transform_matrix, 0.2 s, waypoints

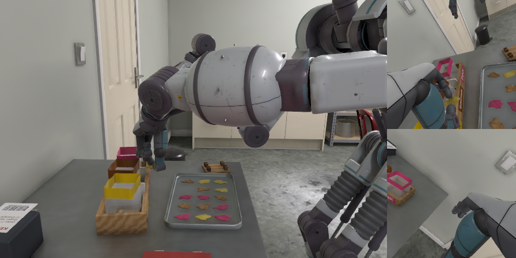R 667 -190 208, 0 0 -100, 100 0 0, 119, tips 21 -14 152, 30 130 154, 6 130 155. L 744 241 112, 0 -2 -100, -46 89 -1, 8, tips 24 -37 133, 27 -75 135, 8 -56 81. Base. Camera 713 1006 418, -10 -96 -26, -99 10 0
right matrix: 0.000 1.000 -0.001 0.667 1.000 0.000 0.000 -0.190 0.000 -0.001 -1.000 0.208; gripper: 0.119; thumb: 0.021 -0.014 0.152; index: 0.030 0.130 0.154; middle: 0.006 0.130 0.155
left matrix: -0.888 -0.460 0.000 0.744 -0.460 0.888 -0.016 0.241 0.007 -0.015 -1.000 0.112; gripper: 0.008; thumb: 0.024 -0.037 0.133; index: 0.027 -0.075 0.135; middle: 0.008 -0.056 0.081
base: 0.000 0.000 0.000

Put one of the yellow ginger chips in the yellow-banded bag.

right matrix: 0.000 1.000 0.000 0.667 1.000 0.000 0.000 -0.189 0.000 0.000 -1.000 0.209
left matrix: -0.887 -0.462 0.005 0.784 -0.462 0.887 -0.013 0.275 0.002 -0.013 -1.000 0.125; gripper: 0.000; thumb: 0.025 -0.041 0.132; index: 0.027 -0.072 0.134
